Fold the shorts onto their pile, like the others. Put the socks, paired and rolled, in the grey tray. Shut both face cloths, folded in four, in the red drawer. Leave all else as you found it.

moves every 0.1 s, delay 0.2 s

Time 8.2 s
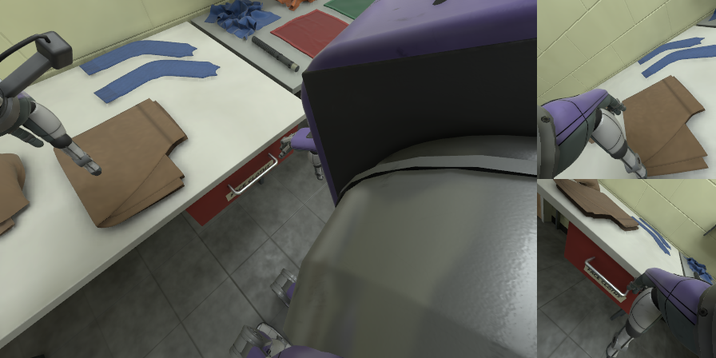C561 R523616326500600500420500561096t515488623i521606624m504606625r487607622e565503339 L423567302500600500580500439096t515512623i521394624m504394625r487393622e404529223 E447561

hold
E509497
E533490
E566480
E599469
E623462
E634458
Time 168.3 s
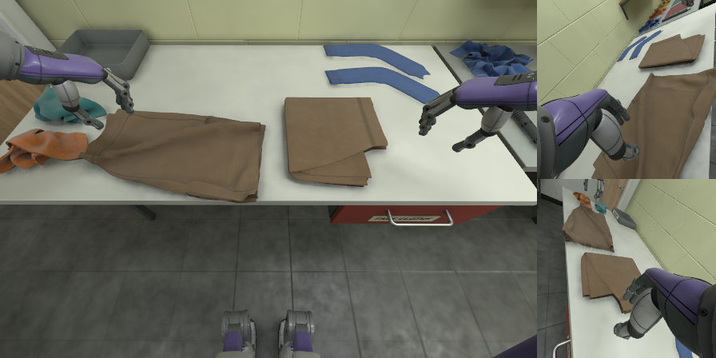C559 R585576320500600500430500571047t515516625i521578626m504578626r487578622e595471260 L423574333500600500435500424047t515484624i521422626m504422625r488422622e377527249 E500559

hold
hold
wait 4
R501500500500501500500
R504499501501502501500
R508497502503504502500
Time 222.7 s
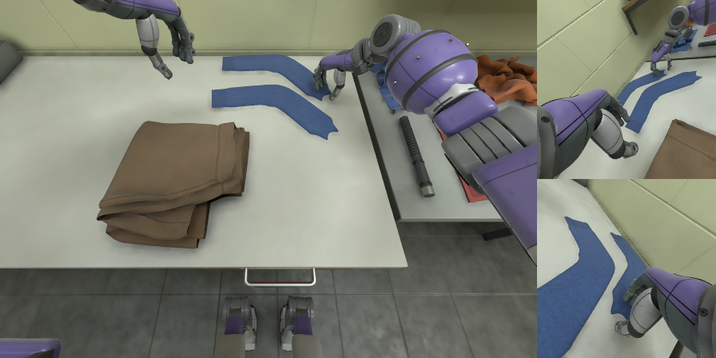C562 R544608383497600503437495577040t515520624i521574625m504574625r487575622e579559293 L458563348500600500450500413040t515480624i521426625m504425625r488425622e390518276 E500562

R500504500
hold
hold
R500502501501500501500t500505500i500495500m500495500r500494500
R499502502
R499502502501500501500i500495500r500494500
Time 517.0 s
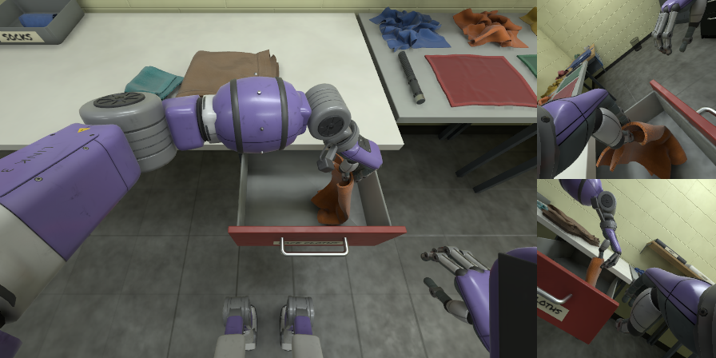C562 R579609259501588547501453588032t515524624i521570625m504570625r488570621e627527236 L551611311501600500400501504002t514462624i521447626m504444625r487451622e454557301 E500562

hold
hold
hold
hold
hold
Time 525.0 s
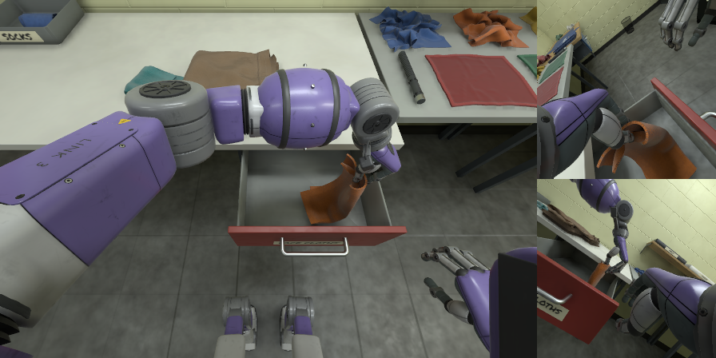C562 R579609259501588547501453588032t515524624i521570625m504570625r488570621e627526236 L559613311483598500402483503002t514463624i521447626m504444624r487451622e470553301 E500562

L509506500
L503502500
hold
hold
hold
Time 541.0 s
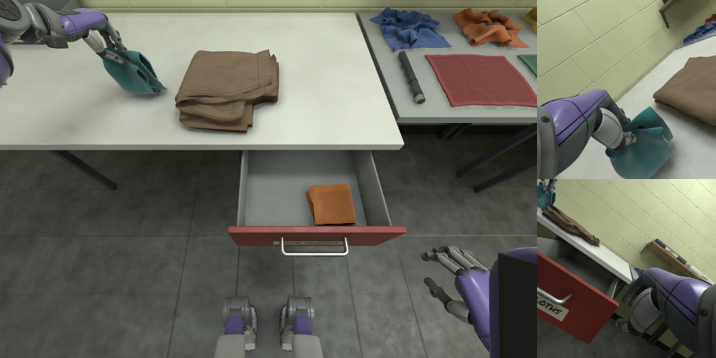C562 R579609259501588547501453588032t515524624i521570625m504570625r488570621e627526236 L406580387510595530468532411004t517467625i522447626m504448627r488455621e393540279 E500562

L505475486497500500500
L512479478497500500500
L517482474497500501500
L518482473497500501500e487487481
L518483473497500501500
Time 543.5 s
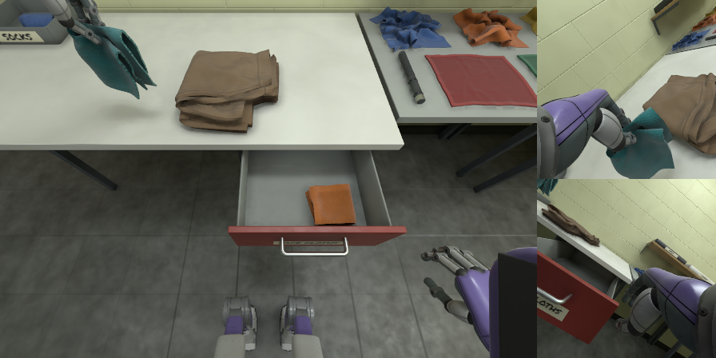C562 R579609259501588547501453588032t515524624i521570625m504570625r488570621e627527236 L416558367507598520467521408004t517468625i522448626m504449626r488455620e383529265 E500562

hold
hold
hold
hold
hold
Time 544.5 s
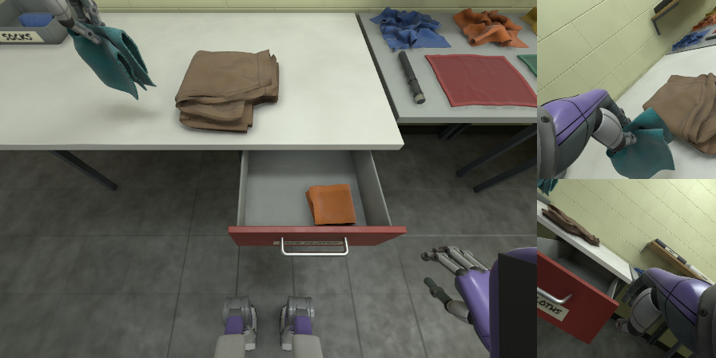C562 R579609259501588547501453588032t515524624i521570625m504570625r488570621e627527236 L416558367507598520468521408004t517468625i522448626m504449626r488455620e383529265 E500562

hold
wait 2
L510499488499505500500
L519498476498511501500
L523498471498513501500
L523499471497512501500t503457478
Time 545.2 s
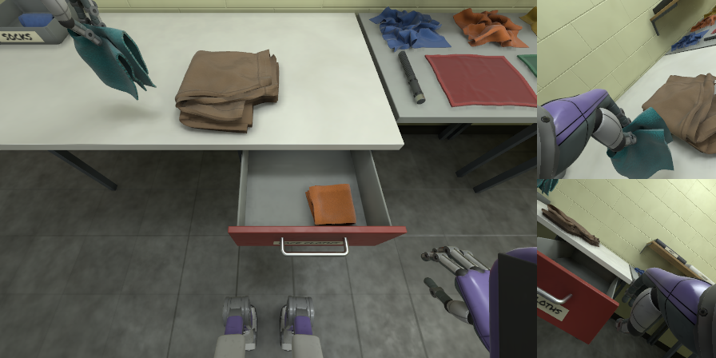C562 R579609259501588547501453588032t515524624i521570625m504570625r488570621e627527236 L418558365507598519465520409004t517468625i522448626m504449626r488456620e382529264 E500562

L523499472497512501500
L523498471498513501500
L523498471498512501500
L524499472498512501500
L528504476498513501500
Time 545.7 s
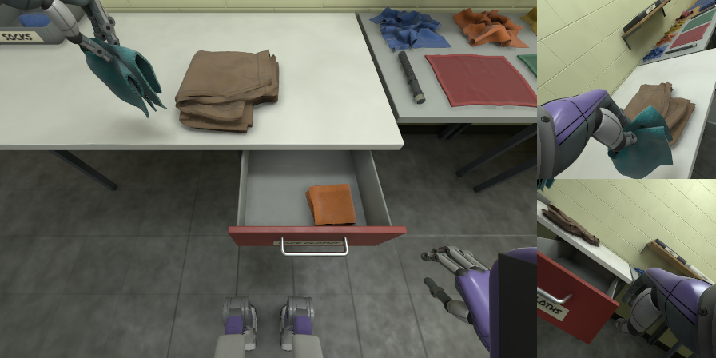C562 R579609259501588547501453588032t515524624i521570625m504570625r488570621e627526236 L430557349509599514444516418004t519468625i522448626m504449626r488456620e380528258 E500562

L532508481498514501500
L535510483498514501500e505501512
L535510484498513502500e505499513
L536511483499513502500e506502514
L534511483499513501500
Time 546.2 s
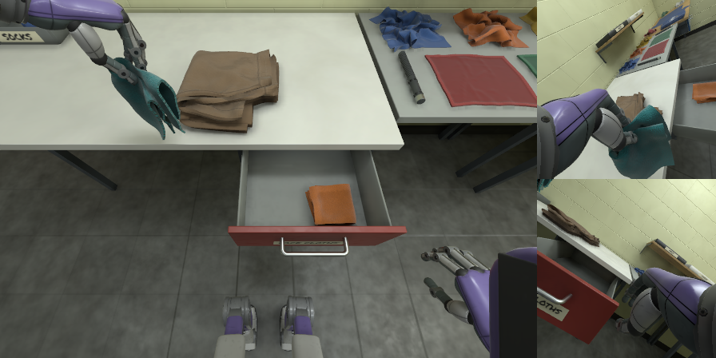C562 R579609259501588547501453588032t515524624i521570625m504570625r488570621e627527236 L445559336509599509426512434003t520467625i522448626m504450626r488457619e380528259 E500562

L535511482498514501500t501457478
L535510483499514501500
L536511483499514502500
L534511483499513502500
L534510483499513501500
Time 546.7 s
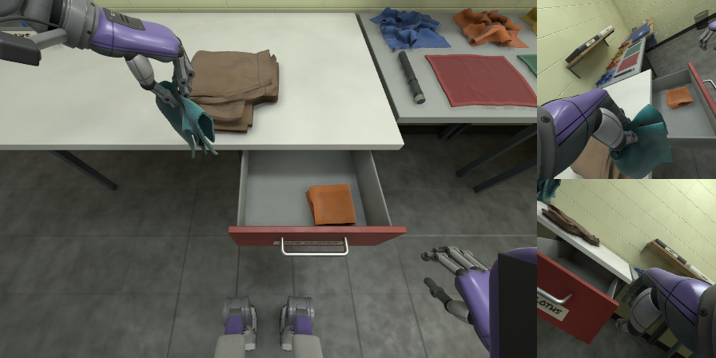C562 R579609259501588547501453588032t515524624i521570625m504570625r488570621e627527236 L465565327507600505411509454003t521467625i522448626m504451626r488458619e384531267 E500562

L535510483499513501500
L536511482499513502500e520504525
L533512484499513502500m501513493e520504523
L528516488499511502500e521508521
L522522493499509502500e519511517
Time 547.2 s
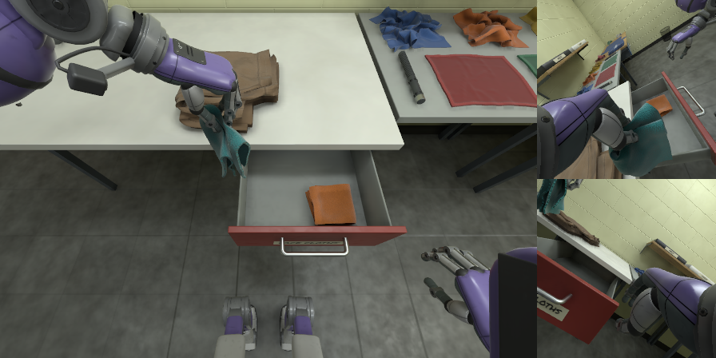C562 R579609259501588547501453588032t515524624i521570625m504570625r488570621e627527236 L483571317504600502403504477002t521467625i522448626m505451626r489458619e392534279 E500562

L519524496500508503500e517510515
L519525496500508503500
L519525496500508503500
L517525497500507503500
L510528498
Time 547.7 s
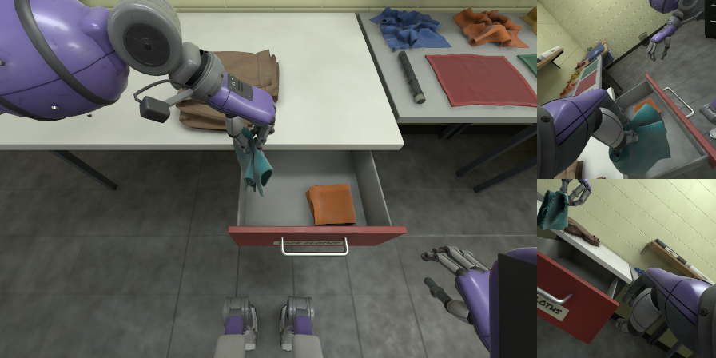C562 R579609259501588547501453588032t515524624i521570625m504570625r488570621e627526237 L496582313499600500400499495001t522467625i522448626m503453625r489458619e403539289 E500562

L503529499500501501500
L498530499500500501500
L498530500500500501500
L498530500500500501500e502510497
L499530500
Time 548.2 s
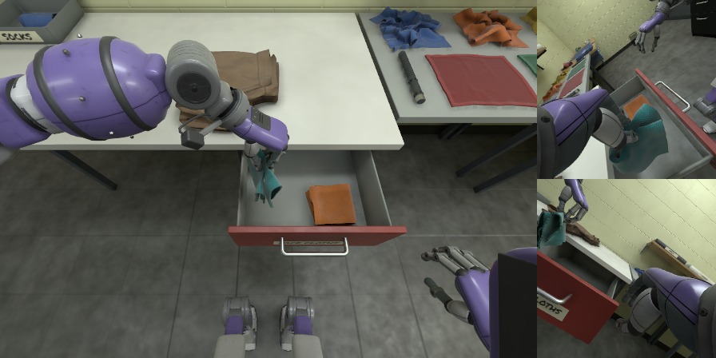C562 R579609259501588547501453588032t515524624i521570625m504570625r488570621e627526237 L500597312496600500400496501001t522467625i522448626m503453625r489458619e408547291 E500562

L498530500500500501500
L498528500
L499517500501500501500
hold
hold
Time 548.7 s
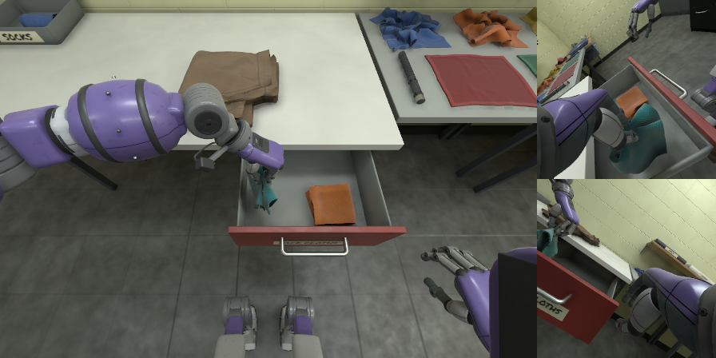C562 R579609259501588547501453588032t515524624i521570625m504570625r488570621e627527236 L499614312494600499400494501001t522467625i522448626m503453625r489458619e410554289 E500562

hold
L500500500
hold
hold
hold
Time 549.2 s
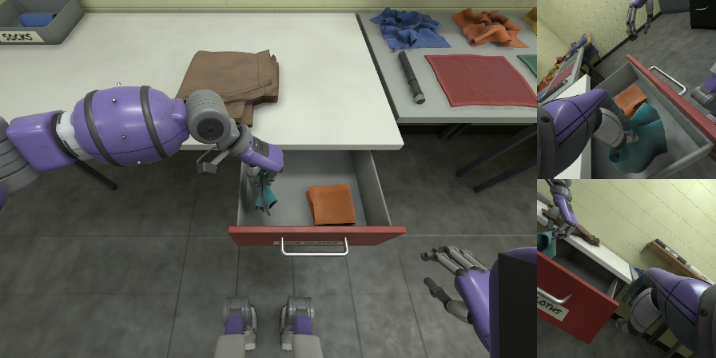C562 R579609259501588547501453588032t515524624i521570625m504570625r488570621e627527236 L499615312493600500400493501001t522467625i522448626m503453625r489458619e410554289 E500562

hold
hold
hold
hold
hold
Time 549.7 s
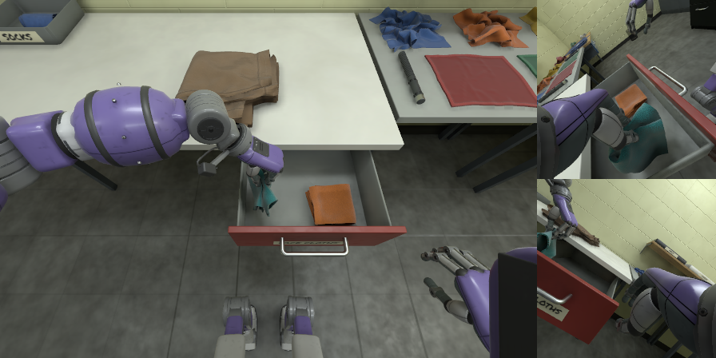C562 R579609259501588547501453588032t515524624i521570625m504570625r488570621e627527236 L499615312493600500400493501001t522467625i522448626m503453625r489458619e410554289 E500562

hold
hold
hold
hold
L501506500500501503500
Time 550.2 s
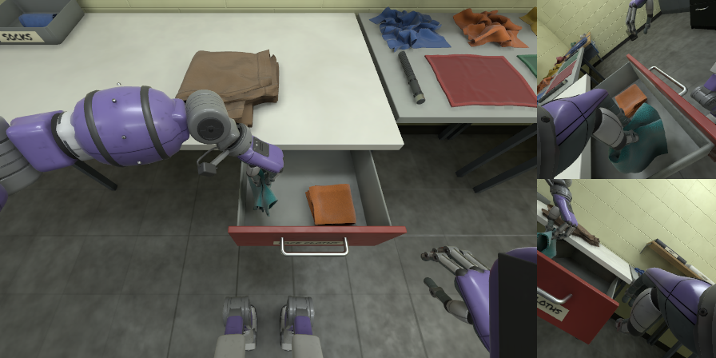C562 R579609259501588547501453588032t515524624i521570625m504570625r488570621e627527236 L499615312493600500400493501001t522467625i522448626m503453625r489458619e410554289 E500562

L502511500500502505500
L502514500500503506500
L503514500500503506500t499457477
L508512500500502506500
L514511500500501506500
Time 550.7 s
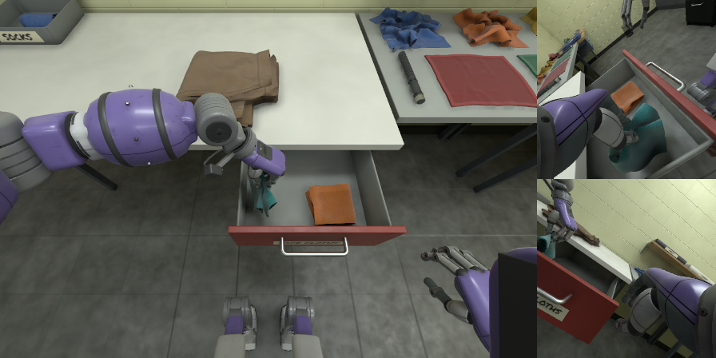C562 R579609259501588547501453588032t515524624i521570625m504570625r488570621e627527236 L499619312488599501401488503001t522467625i522448626m503453625r489458619e413555290 E500562

L517510499500501506500
L517510500501502505500
L516509500501502505500
L517510500500502505500e525501509
L518510500500501504500
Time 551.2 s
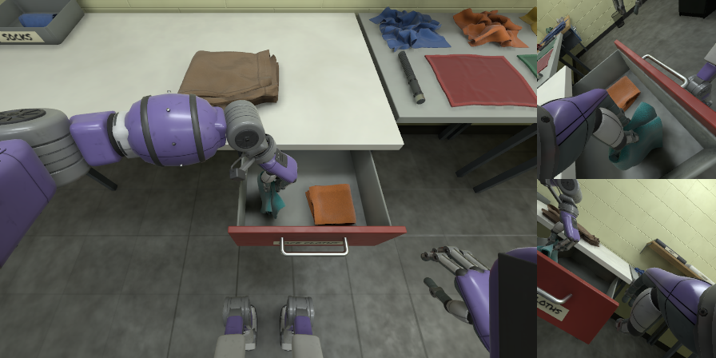C562 R579609259501588547501453588032t515524624i521570625m504570625r488570621e627527236 L506625312477597501403477506001t522467625i522449626m503453625r489458619e424558295 E500562

L517510500
L516511499500500502500
L517510500
L517510500501500502500
L516511500
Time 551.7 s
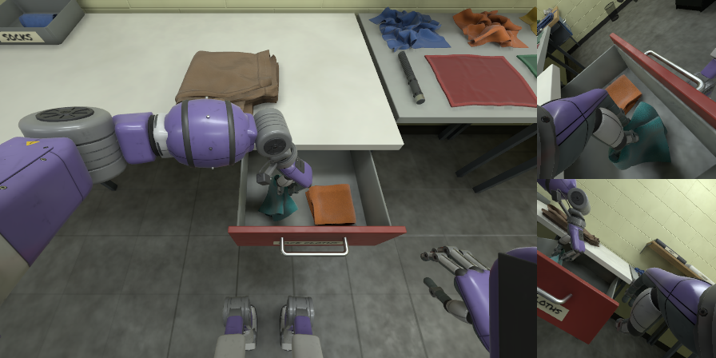C562 R579609259501588547501453588032t515524624i521570625m504570625r488570621e627527236 L514631312471596502405471508001t522467625i522449626m503454625r489458619e436560298 E500562

L515514500500500498500
L514517500500500495500
L513518500500500493500
L511518500500500493500
L507516500499499494500
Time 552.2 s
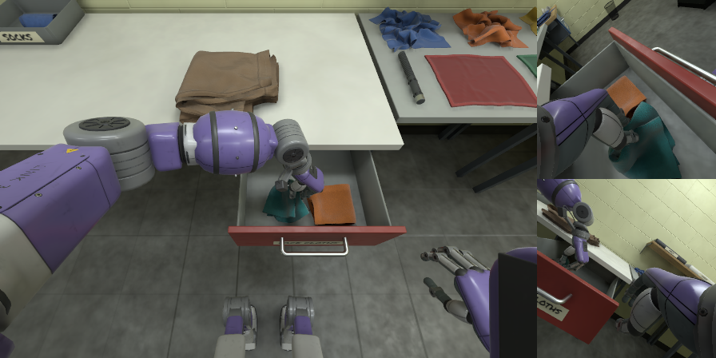C562 R579609259501588547501453588032t515524624i521570625m504570625r488570621e627527236 L523638312473596502404473508001t522467625i522449626m503454625r489458619e444565297 E500562

L502513500499499494500
L499511500500499494500
L499510500500499496500
L499507500500499498500
hold
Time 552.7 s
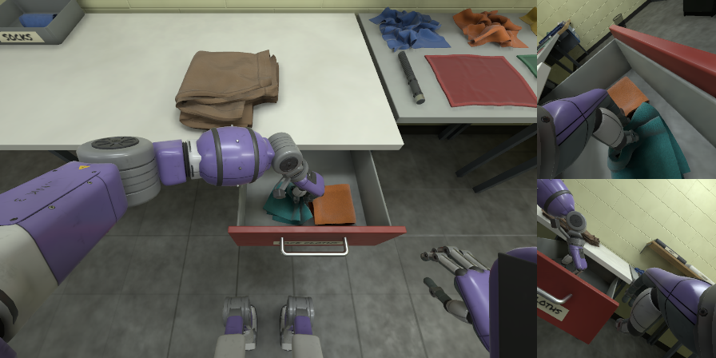C562 R579609259501588547501453588032t515524624i521570625m504570625r488570621e627527236 L526646312484599501402484507001t522467625i522448626m503453625r489458619e444571293 E500562

hold
L500500500
Lt499458479i496527486r500499500
L500499500500500499500t497468486i498518491m501503496r499493502
L500499500500500498500t494491496i499497499m501489500r499486502
L500499500500500498500t493507499i500487499m501482500r499476503
L500498500500500498500t493510500i502485500r500482502
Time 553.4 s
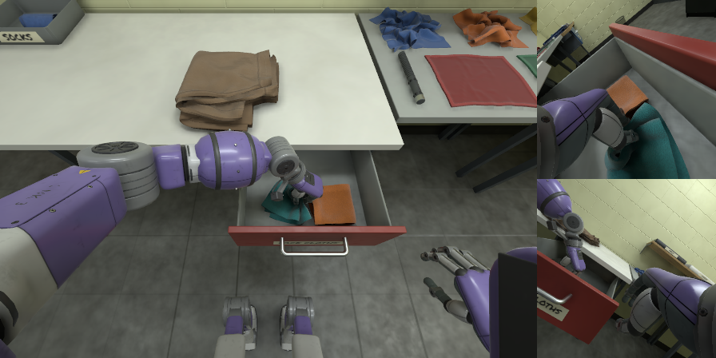C562 R579609259501588547501453588032t515524624i521570625m504570625r488570621e627527236 L526648312486599501401486506001t522466625i521448626m503453625r488457619e444572292 E500562

Lt493512500i501487498m501484500r500490500
L500498500500500499500t497502500i501498499m500497500r500499500
L500498500500500498500t500502500i500498499m500496500r500495500
L500497500
L500497500500500499500
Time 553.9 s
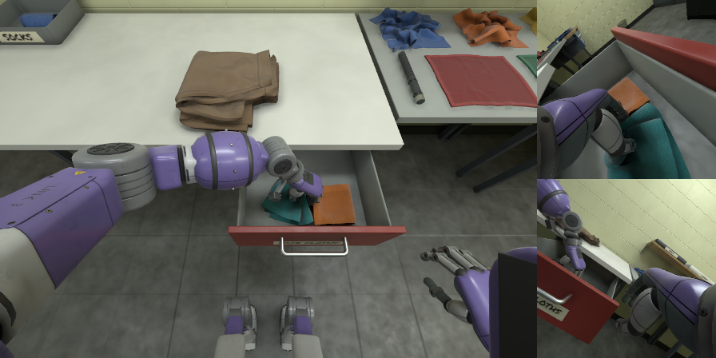C562 R579609259501588547501453588032t515524624i521570625m504570625r488570621e627527236 L526647312489599501401489506030t514475624i521430625m504431625r488435621e442572292 E500562

L500497500500500498500e497497503
L500497500
L500496500500500498500
L501491500499500498500
L502486500499500497500
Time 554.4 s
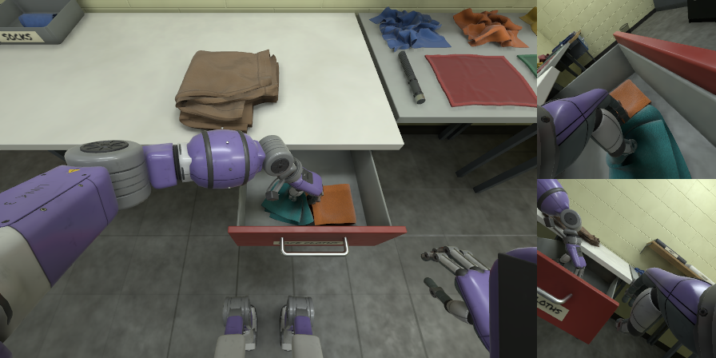C562 R579609259501588547501453588032t515524624i521570625m504570625r488570621e627526236 L526645312492600501400492506031t515476624i521430625m504430625r488430622e440571292 E500562

L503484501500499497500
L503484501500499497500
L503483500500499497500
L502482500500499497500
L495477501500498497500
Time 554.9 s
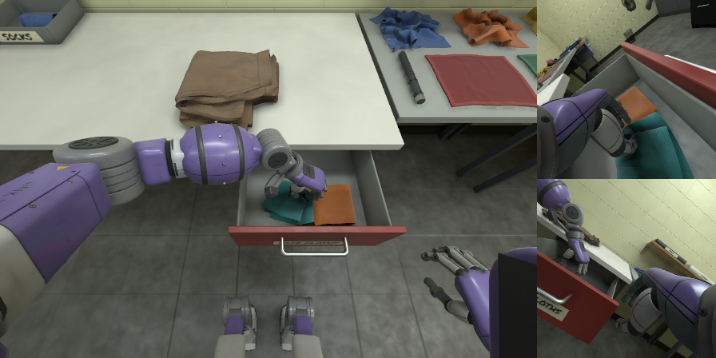C562 R579609259501588547501453588032t515524624i521570625m504570625r488570621e627526236 L528638312497600500400497505031t515476624i521430625m504430625r488430622e438569293 E500562

L487472500500496497500
L483469500500495497500
L482469500500495497500
L483470500499496497500
L484470499499496497500e477484498
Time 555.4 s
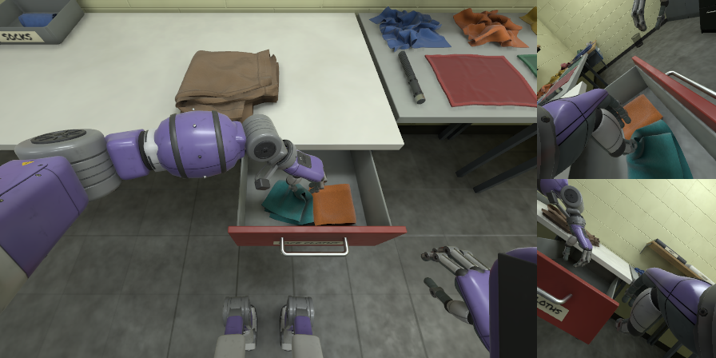C562 R579609259501588547501453588032t515524624i521570625m504570625r488570621e627527236 L524625312503600501400503500031t515476624i521430625m504430625r488430622e429565293 E500562

L483469500500496498500
L483469500500495498500
L483469500500495497500
L484472500500496497500
L490482500
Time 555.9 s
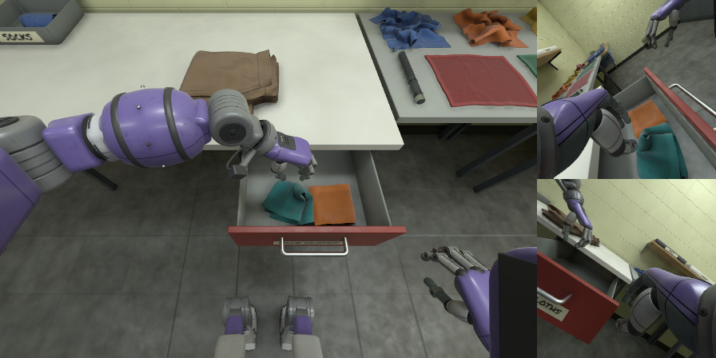C562 R579609259501588547501453588032t515524624i521570625m504570625r488570621e627527236 L515608312508600501401508491031t515476624i521430625m504430625r488430622e416558291 E500562

L497493500
hold
hold
L503513498499497501500t500497500i500501500m500502500r500503500
L507526496499495501500t500495500i500503500m500504500r500506500
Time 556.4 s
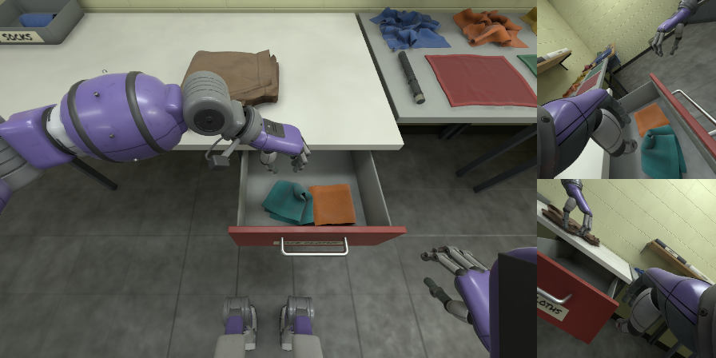C562 R579609259501588547501453588032t515524624i521570625m504570625r488570621e627527236 L511600312511599501401511488031t515476624i521430625m504430625r488430622e410554289 E500562

L509531495500495501500
L509530495500494501500t500496500i500503500m500504500r500506500
L509530495500494501500t500497500i500503500m500504500r500506500
L508530495500494502500t500497500i500503500m500504500r500506500
L509530495500495502500t500497500i500503500m500504500r500506500
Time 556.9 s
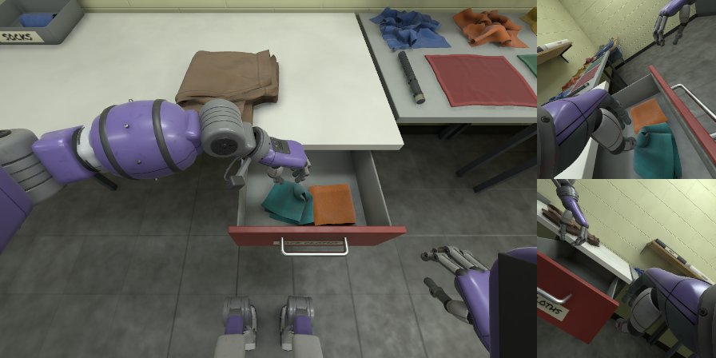C562 R579609259501588547501453588032t515524624i521570625m504570625r488570621e627527236 L514612310509600501402509480023t515471624i521433625m504434625r488436622e414562287 E500562

L509530496500495501500t500496500i500503500m500504500r500506500
L509531495500494501500i500503500m500504500r500506500e512518493
L507530495500494501500t500496500i500503500m500504500r500506499
L505525497500496501500t500496500i500503500m500504500
L502522499t500496500i500503500m500504500
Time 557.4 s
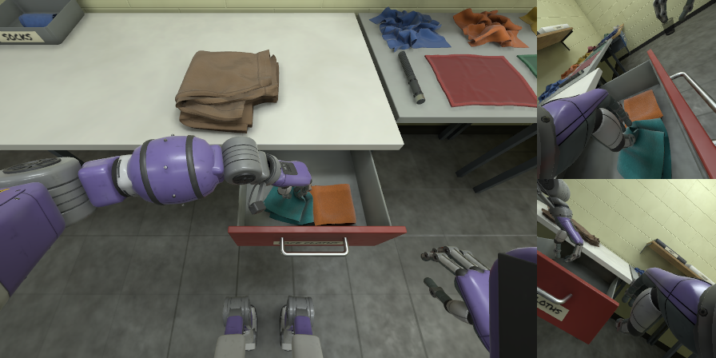C562 R579609259501588547501453588032t515524624i521570625m504570625r488570621e627527236 L519628307506600501405506469012t515466624i521437625m504440625r488445622e420572284 E500562

L501520500501499500500t500496500i500503500m500504500
L500520500500498500500t500496500i500504500m500504500
L501520500500498500500t500496500m500504500
L502518501t500496500i500504500
L505511505501499499500i500504500
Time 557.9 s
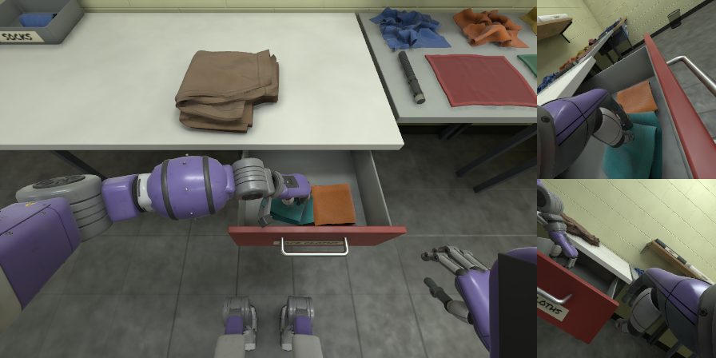C562 R579609259501588547501453588032t515524624i521570625m504570625r488570621e627526236 L520641307505600501407505465001t515460624i521442625m504447625r488449621e424578280 E500562

L509504508501498498500t500497500i500504500m500503500r500501500
L511500509501498498500t500496500i500505500m500505500r500504500
L511499510501498498500t500495500i500505500
L511499510501499498500i500506499
L511500510501499498500t500493498i499506498m500503499
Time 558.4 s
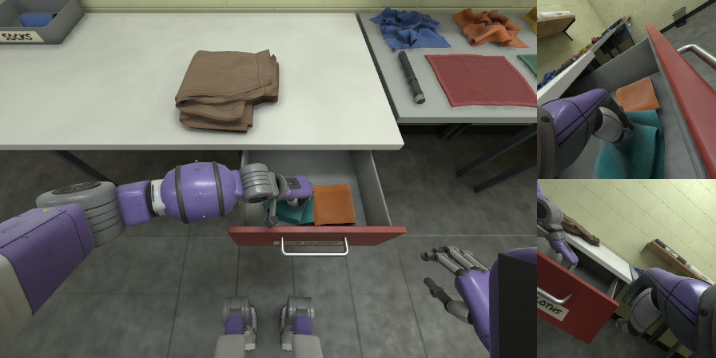C562 R579609259501588547501453588032t515524624i521570625m504570625r488570621e627527236 L523646309507600502408507462000t515458625i521446626m504450626r488451621e428581279 E500562

L511500510501498497500t502479492i498513495m501506496
L511500509502498497500t504466484i497520491m501510494
L510500508502498497500t506457476i497526487m502513493
L511500509502499497500m502512493
L510500509501499497500
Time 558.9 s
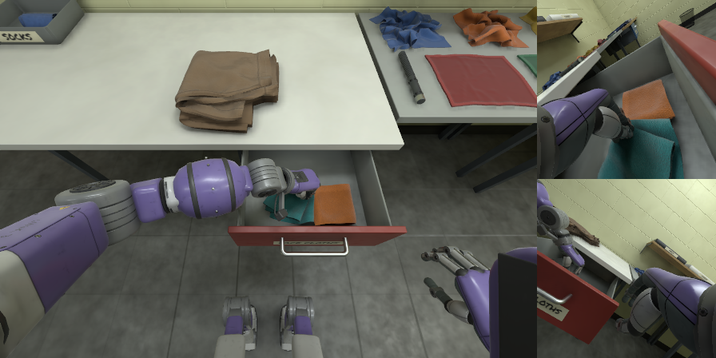C562 R579609259501588547501453588032t515524624i521570625m504570625r488570621e627527236 L529646315511599505409512460000t514455625i521448626m503453625r488453621e434582280 E500562

L510499509501499497500
L506495506
L502490503501501500500
L501487501500502500500
L500486500500503500500
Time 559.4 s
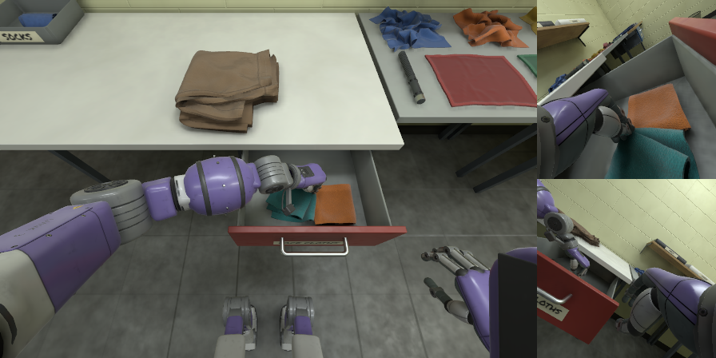C562 R579609259501588547501453588032t515524624i521570625m504570625r488570621e627527236 L535645319516599507411517458000t514451624i522449626m503454625r488453621e438583281 E500562

L494481497500506501500t505476487i497517492m501504496r499495501e489483513
L487475495499509502500t502501498i499500498m500490501r500489501
L483471493499511502500t501519501i499490500m500483501r499484501
L483471492499511502500t501520501i500487500m500487501r501489500
L483471492499512502500t500518502i500489500m500491500r500491499
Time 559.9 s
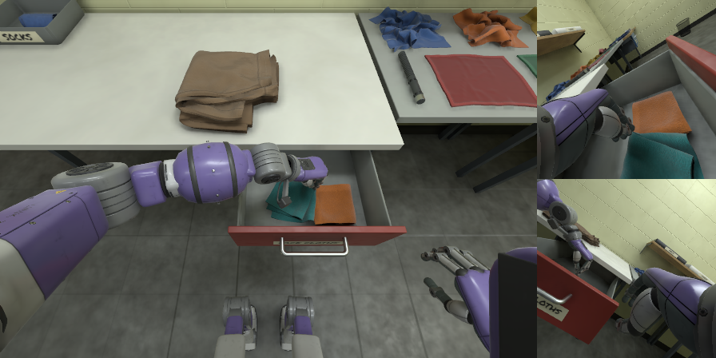C562 R579609259501588547501453588032t515524624i521570625m504570625r488570621e627527236 L532635318515599506407516467000t514451623i522447626m503452624r487449622e433576287 E500562

L483471492499512503500i499494499m501494500
L483471492499511503500t500503500i499499499
L484472493499510502500
L490482495499507501500
hold
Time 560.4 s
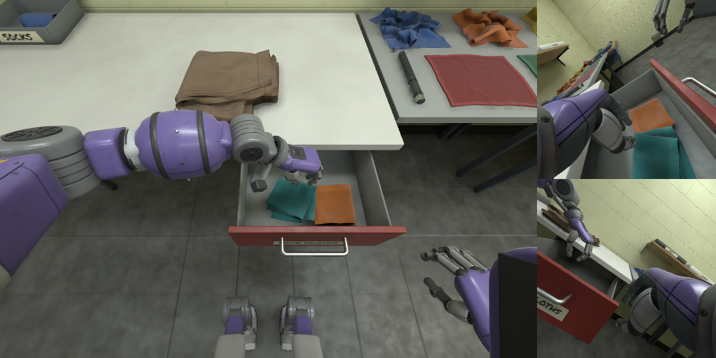C562 R579609259501588547501453588032t515524624i521570625m504570625r488570621e627527236 L523620314512599502402512486021t515471625i521434625m504436625r487435621e423562292 E500562

hold
hold
L494511500500505503500
L488522500500510506500
L486527500500511507500
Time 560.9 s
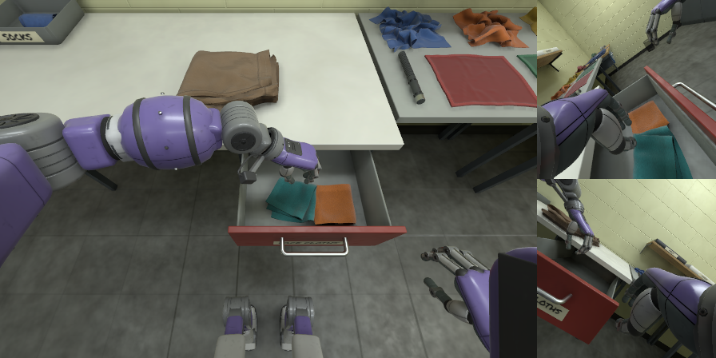C562 R579609259501588547501453588032t515524624i521570625m504570625r488570621e627527236 L521615313511599501401511493022t515472624i521435625m504435625r487434621e421559293 E500562

L486526500501511507500
L486526499501512507500
L486526499501512507500
L486526498501512508500
L487526498501511507500e510503503
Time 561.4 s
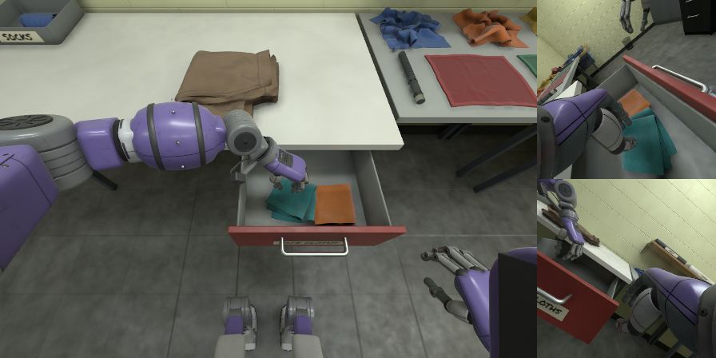C562 R579609259501588547501453588032t515524624i521570625m504570625r488570621e627527236 L513628313499600501401499512022t515472624i521435625m504435625r487434621e423560294 E500562

L492525499500507505500
L497523500500503503500
L500523500501501503500
L501522501501501503500
L501517499
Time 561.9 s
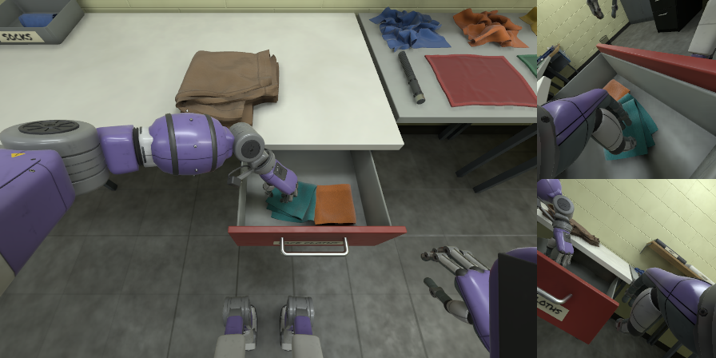C562 R579609259501588547501453588032t515524624i521570625m504570625r488570621e627527236 L508642312489599502405489528022t515472624i521435625m504435625r487434621e428563294 E500562

L500509500
L500506500
L500506500
hold
hold
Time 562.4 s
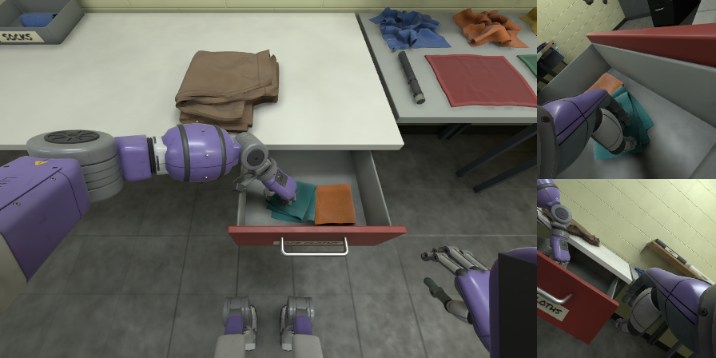C562 R579609259501588547501453588032t515524624i521570625m504570625r488570621e627527236 L508649312487599503405486529022t515472624i521435625m504435625r487434621e432567293 E500562

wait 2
Lm499499500
L501501499500499500500
L503501496500497500500
L504500493500496500500i500499501
L505500492500496500500
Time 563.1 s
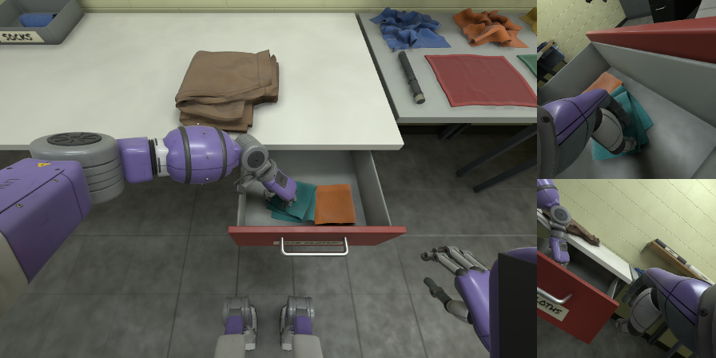C562 R579609259501588547501453588032t515524624i521570625m504570625r488570621e627527236 L508650312487599503405486527022t515472624i521435625m504435625r487434621e432567293 E500562

L505500493500496500500
L505500493500496500500
L504501492500496500500
L505501492500496500500m501500501e500500500
L505500493500496500500e500499501
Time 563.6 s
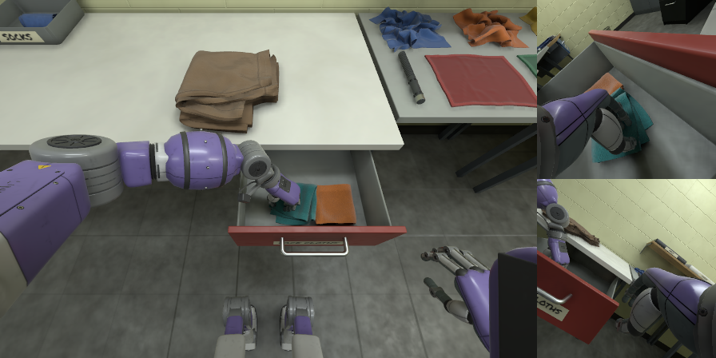C562 R579609259501588547501453588032t515524624i521570625m504570625r488570621e627527236 L511650308486599502403486520022t515472624i521434626m503434625r487434621e431568292 E500562

L505500493500496500500
L503501495500497500500
L502500497i500499499m500499500
hold
hold
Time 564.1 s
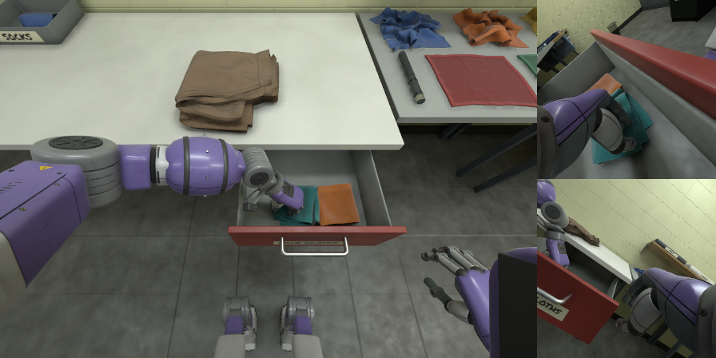C562 R579609259501588547501453588032t515524624i521570625m504570625r488570621e627527237 L513650305486599502402486513022t515472624i521435626m504435626r487434621e431568292 E500562

hold
hold
L500501500i500500501
Lm499499500
L500501500
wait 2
L497501503
L494501506
L493500508m500499500
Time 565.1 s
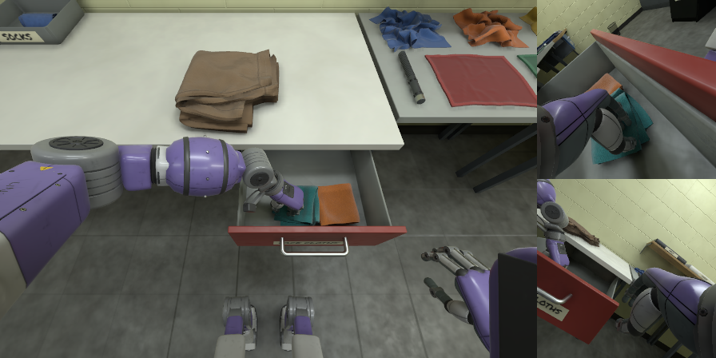C562 R579609259501588547501453588032t515524624i521570625m504570625r488570621e627527236 L513650304486599501402486514022t515472624i521434626m504435625r487434621e431568292 E500562

L494500508
L494501508
L494501508
L493500508m501500501
L493500508
